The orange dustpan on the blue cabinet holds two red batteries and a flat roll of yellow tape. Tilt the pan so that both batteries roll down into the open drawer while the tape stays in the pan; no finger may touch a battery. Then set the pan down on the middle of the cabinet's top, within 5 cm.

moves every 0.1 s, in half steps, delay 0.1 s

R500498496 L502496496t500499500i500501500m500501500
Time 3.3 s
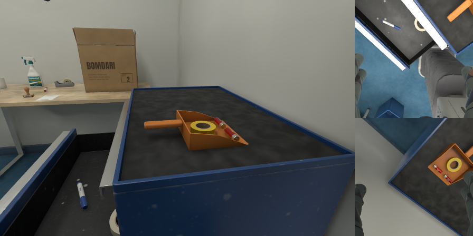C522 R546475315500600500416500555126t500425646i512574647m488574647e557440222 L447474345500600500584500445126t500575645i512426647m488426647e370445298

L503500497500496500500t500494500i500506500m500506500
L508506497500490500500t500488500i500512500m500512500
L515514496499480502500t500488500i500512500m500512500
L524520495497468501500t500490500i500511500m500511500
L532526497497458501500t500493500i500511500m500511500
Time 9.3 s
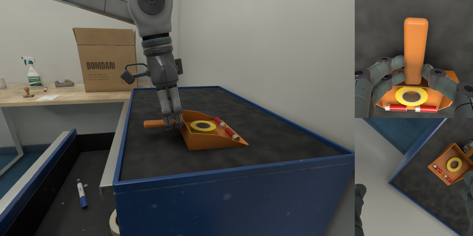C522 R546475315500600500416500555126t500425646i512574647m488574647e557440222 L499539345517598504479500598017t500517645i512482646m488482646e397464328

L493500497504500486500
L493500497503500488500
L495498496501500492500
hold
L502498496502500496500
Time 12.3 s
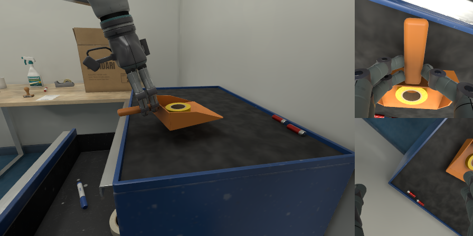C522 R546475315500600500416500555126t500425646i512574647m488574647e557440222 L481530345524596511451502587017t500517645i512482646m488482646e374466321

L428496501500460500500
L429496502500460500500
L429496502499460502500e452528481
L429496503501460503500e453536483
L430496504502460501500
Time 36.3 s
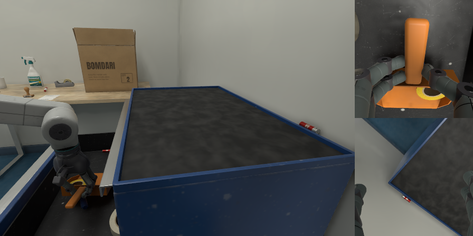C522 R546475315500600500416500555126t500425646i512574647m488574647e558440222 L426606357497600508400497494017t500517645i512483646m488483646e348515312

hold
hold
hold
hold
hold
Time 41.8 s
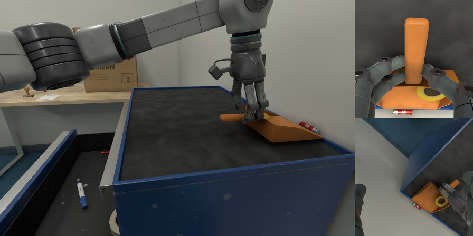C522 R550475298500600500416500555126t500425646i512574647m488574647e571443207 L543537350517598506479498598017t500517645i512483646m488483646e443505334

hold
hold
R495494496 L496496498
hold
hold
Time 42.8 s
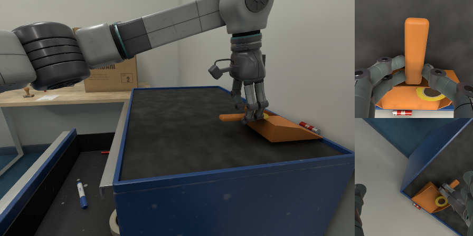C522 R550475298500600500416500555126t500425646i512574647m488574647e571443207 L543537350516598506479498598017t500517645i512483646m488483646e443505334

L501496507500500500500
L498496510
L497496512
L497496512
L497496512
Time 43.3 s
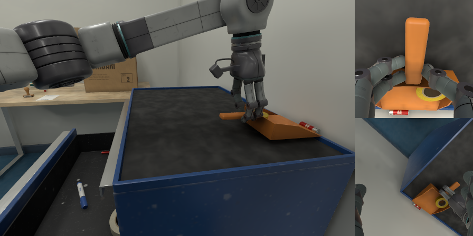C522 R550475298500600500416500555126t500425646i512574647m488574647e571443207 L544537354516599505479498598017t500517645i512483646m488483646e445504334

L498496510
L499496508
L498496504
hold
hold
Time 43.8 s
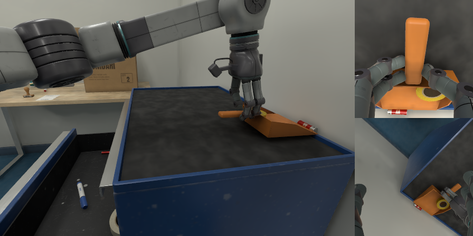C522 R550475298500600500416500555126t500425646i512574647m488574647e571443207 L544537356516599505480498598017t500517645i512483646m488483646e445504333

hold
hold
hold
hold
hold
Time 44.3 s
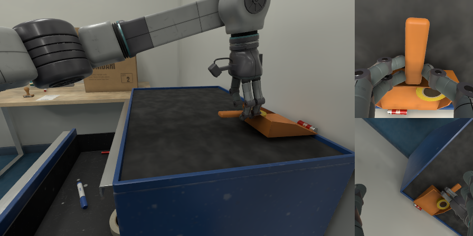C522 R550475298500600500416500555126t500425646i512574647m488574647e571443207 L544537356516599506479498598017t500517645i512483646m488483646e445504333

Lt500468481i500524491m500527487
hold
hold
hold
hold
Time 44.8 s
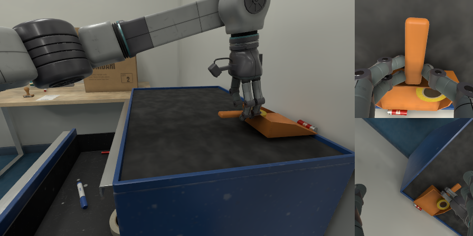C522 R550475298500600500416500555126t500425646i512574647m488574647e571443207 L544537356516599505480498598017t500517645i512483647m488483646e445504333

hold
hold
hold
hold
hold
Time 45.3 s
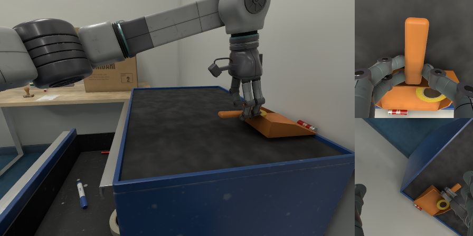C522 R550475298500600500416500555126t500425646i512574647m488574647e571443207 L544537356516599505479498598017t500517645i512483647m488483646e445504333

hold
hold
hold
hold
hold
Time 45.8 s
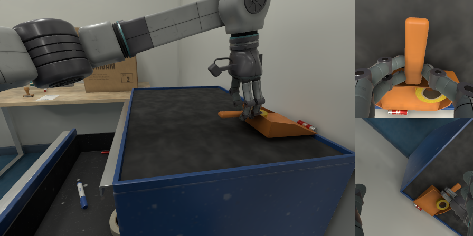C522 R550475298500600500416500555126t500425646i512574647m488574647e571443207 L543537356516599505479498598017t500517645i512483647m488483646e445504333

hold
Li500525489
hold
hold
hold
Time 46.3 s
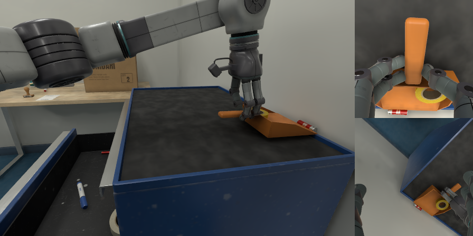C522 R550475298500600500416500555126t500425646i512574647m488574647e571443207 L543537356516599505479498598017t500517645i512483647m488483646e445504333

hold
hold
hold
hold
hold
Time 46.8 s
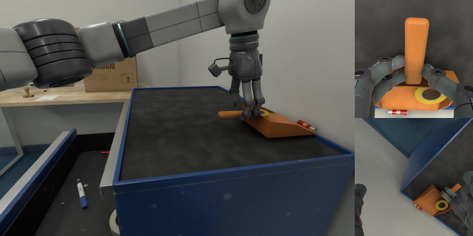C522 R550475298500600500416500555126t500425646i512574647m488574647e571443207 L543537356516599505479498598017t500517645i512483647m488483646e445504333

hold
hold
hold
hold
hold
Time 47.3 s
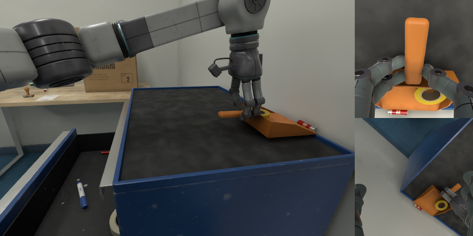C522 R550475298500600500416500555126t500425646i512574647m488574647e571443207 L543537356516599505479498598017t500517645i512483647m488483646e445504333

hold
hold
hold
hold
hold
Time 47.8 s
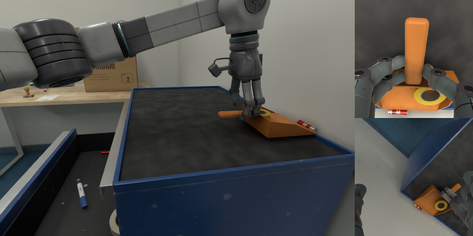C522 R550475298500600500416500555126t500425646i512574647m488574647e571443207 L543537356516599505479498598017t500517645i512483647m488483646e445504333

hold
hold
hold
hold
hold
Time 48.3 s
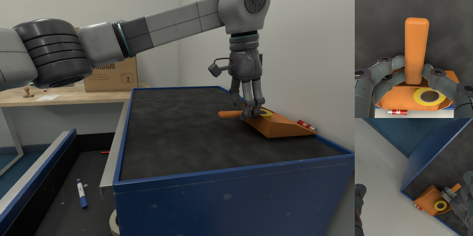C522 R550475298500600500416500555126t500425646i512574647m488574647e571443207 L543537356516599505479498598017t500517645i512483647m488483646e445504333

hold
hold
hold
hold
hold
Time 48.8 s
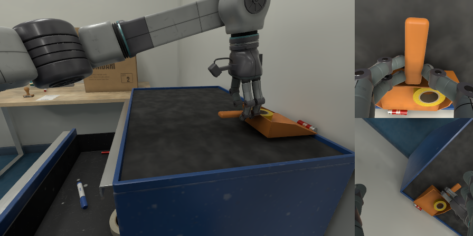C522 R550475298500600500416500555126t500425646i512574647m488574647e571443207 L543537356516599505479498598017t500517645i512483647m488483646e445504333

hold
hold
hold
hold
hold
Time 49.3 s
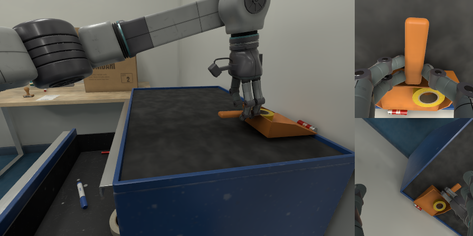C522 R550475298500600500416500555126t500425646i512574647m488574647e571443207 L543537356516599505479498598017t500517645i512483647m488483646e445504333

hold
hold
hold
hold
hold
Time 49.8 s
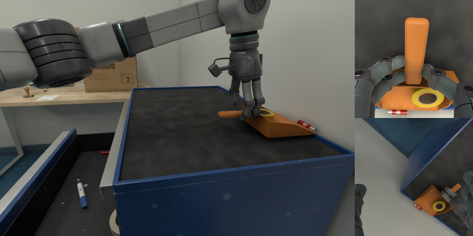C522 R550475298500600500416500555126t500425646i512574647m488574647e571443207 L543537356516599505479498598017t500517645i512483647m488483646e445504333

hold
hold
hold
hold
hold
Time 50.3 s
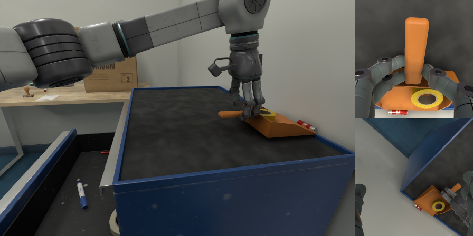C522 R550475298500600500416500555126t500425646i512574647m488574647e571443207 L543537356516599505479498598017t500517645i512483647m488483646e445504333

hold
hold
Lt500468482i500526488m500526487
hold
hold
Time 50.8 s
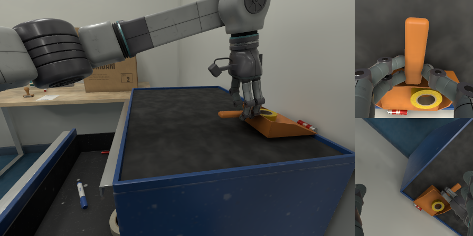C522 R550475298500600500416500555126t500425646i512574647m488574647e571443207 L543537356516599505479498598017t500517645i512483646m488483646e445504333

hold
hold
hold
hold
hold
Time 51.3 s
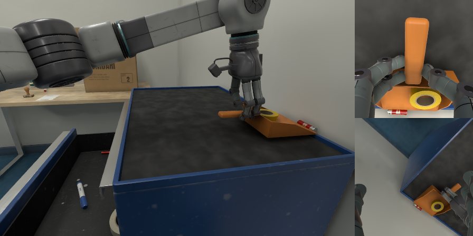C522 R550475298500600500416500555126t500425646i512574647m488574647e571443207 L543537356516599505479498598017t500517645i512483646m488483646e445504333

hold
hold
hold
hold
hold
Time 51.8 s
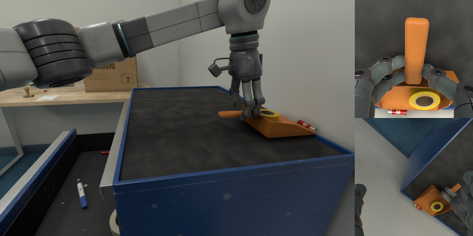C522 R550475298500600500416500555126t500425646i512574647m488574647e571443207 L543537356516599505479498598017t500517645i512483646m488483646e445504333

hold
hold
hold
hold
hold
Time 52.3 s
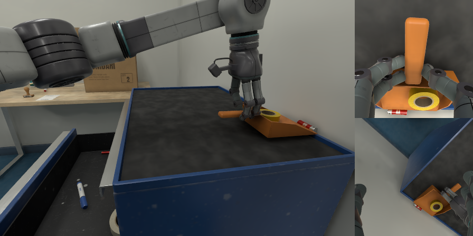C522 R550475298500600500416500555126t500425646i512574647m488574647e571443207 L543537356516599505479498598017t500517645i512483646m488483646e445504333

hold
hold
hold
hold
hold
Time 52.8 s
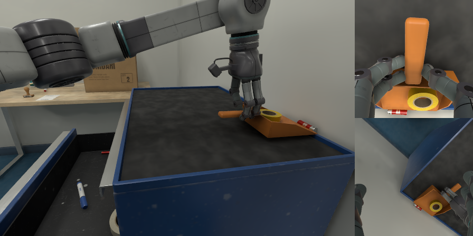C522 R550475298500600500416500555126t500425646i512574647m488574647e571443207 L543537356516599505479498598017t500517645i512483646m488483646e445504333

hold
hold
hold
hold
hold
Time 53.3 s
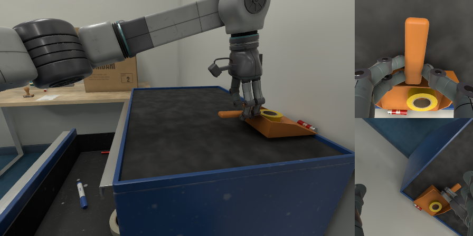C522 R550475298500600500416500555126t500425646i512574647m488574647e571443207 L543537356516599505479498598017t500517645i512483646m488483646e445504333

hold
hold
hold
hold
hold
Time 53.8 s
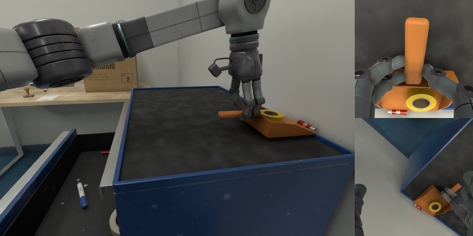C522 R550475298500600500416500555126t500425646i512574647m488574647e571443207 L543537356516599505479498598017t500517645i512483646m488483646e445504333

hold
hold
hold
hold
hold
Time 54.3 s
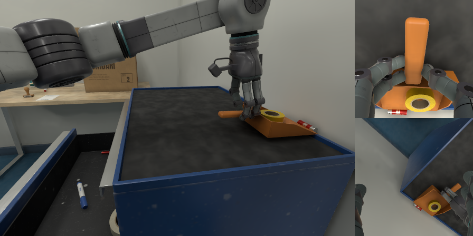C522 R550475298500600500416500555126t500425646i512574647m488574647e571443207 L543537356516599505479498598017t500517645i512483646m488483646e445504333

hold
hold
hold
L499498497
L500500496501500498500
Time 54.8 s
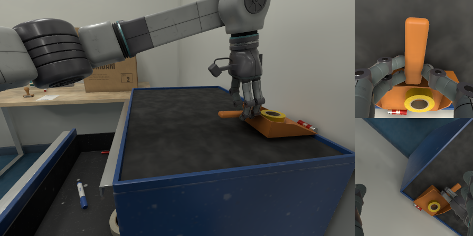C522 R550475298500600500416500555126t500425646i512574647m488574647e571443207 L543537356516599505479498598017t500517645i512483646m488483646e445504333

L500502491502500496500
L501502487502500496500
L500502485502500496500
L503500479
L504500476
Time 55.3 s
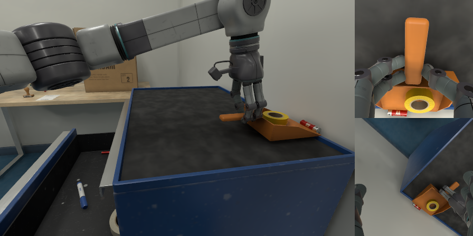C522 R550475298500600500416500555126t500425646i512574647m488574647e571443207 L544538353519598506479498598017t500517645i512483646m488483646e443505334

L504498476i500527487m500526488
L504496476
L504496476
L504496476
L503498477
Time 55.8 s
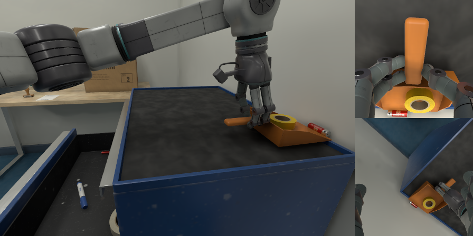C522 R550475298500600500416500555126t500425646i512574647m488574647e571443207 L546538347519598506479498598017t500517645i512483646m488483646e444506334

L504496482
L500496489
hold
hold
hold
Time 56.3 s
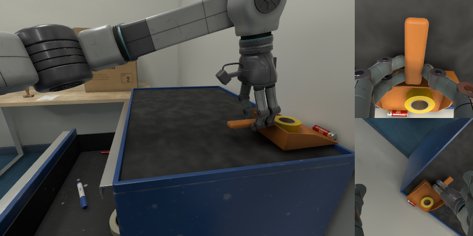C522 R550475298500600500416500555126t500425646i512574647m488574647e571443207 L546538344519598506479498598017t500517645i512483646m488483646e445506334

hold
hold
hold
hold
hold
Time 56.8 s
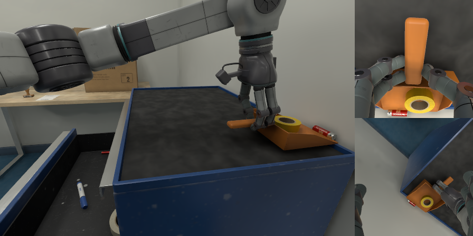C522 R550475298500600500416500555126t500425646i512574647m488574647e571443207 L546538344519598506479498598017t500517645i512483646m488483646e445506334

hold
hold
hold
hold
hold
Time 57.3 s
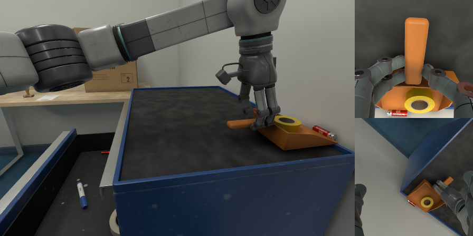C522 R550475298500600500416500555126t500425646i512574647m488574647e571443207 L546538344519598506479498598017t500517645i512483646m488483646e445506334

hold
hold
hold
hold
hold
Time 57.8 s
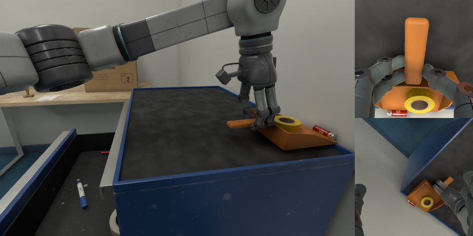C522 R550475298500600500416500555126t500425646i512574647m488574647e571443207 L546538344519598506479498598017t500517645i512483646m488483646e445506334

hold
hold
hold
hold
hold
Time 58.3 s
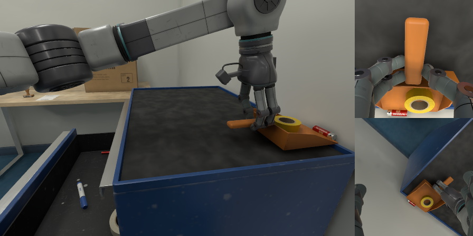C522 R550475298500600500416500555126t500425646i512574647m488574647e571443207 L546538344519598506480498598017t500517645i512483646m488483646e445506334

hold
hold
hold
hold
hold
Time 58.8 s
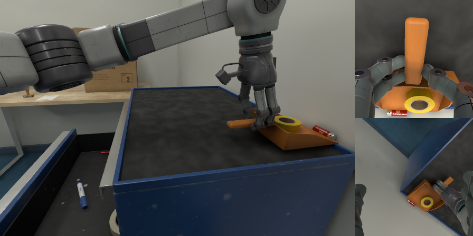C522 R550475298500600500416500555126t500425646i512574647m488574647e571443207 L546538344519598506480498598017t500517645i512483646m488483646e445506334

L498496499
L499496502
L499498508500498500500
L498498514
L497496516
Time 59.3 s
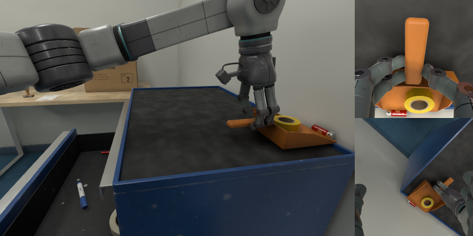C522 R550475298500600500416500555126t500425646i512574647m488574647e571443207 L547538346519598506479498598017t500517645i512483646m488483646e445506333

L499496517
L499496513
L498498510
L498496505
hold
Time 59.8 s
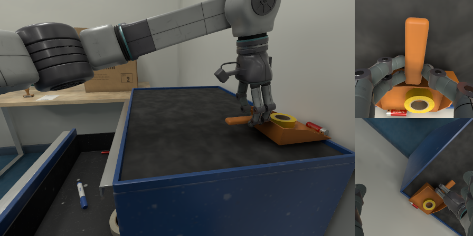C522 R550475298500600500416500555126t500425646i512574647m488574647e571443207 L547538350519598506479498598017t500517645i512483646m488483646e446505333

hold
hold
L498498499502498496500
L498498499501498494500
L496498498502500490500
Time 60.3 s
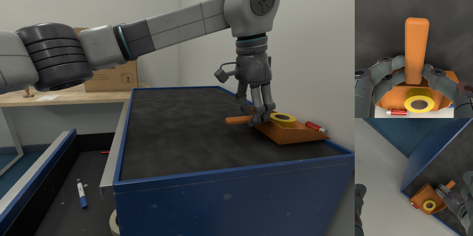C522 R550475298500600500416500555126t500425646i512574647m488574647e571443207 L547538350521598507478498598017t500517645i512483646m488483646e444506334

L496496498503500488500
L495498498504500486500
L495498498502500486500
L495500498502500486500
L495498498503500488500
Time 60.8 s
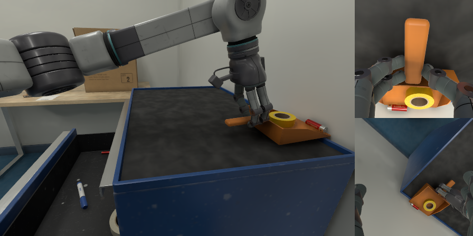C522 R550475298500600500416500555126t500425646i512574647m488574647e571443207 L546539350531595509478498597017t500517645i512483646m488483646e439509336

L495498496502500490500
L497498497502500490500
L496498498501500492500t500469483i500527486m500526488
L496498498501500494500
hold
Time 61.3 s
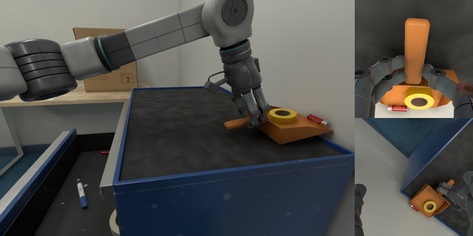C522 R550475298500600500416500555126t500425646i512574647m488574647e571443207 L546539350538592510478498597017t500517645i512483646m488483646e434511337

hold
hold
L499496497502502496500
L496498498501502492500
L496498498502500490500
